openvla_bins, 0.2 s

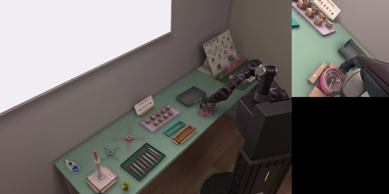R 416 86 1721, 4 79 62, -70 -41 58, 48, tips 13 8 105, 19 70 105, 5 69 105, -8 34 51, -17 33 46. Base. Camera 1173, -5 -79 -62

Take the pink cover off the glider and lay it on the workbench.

128 122 123 128 128 128 108 128 128 128 128 128 128 128 128 128 128 128 127 128 128 127 128 128 128
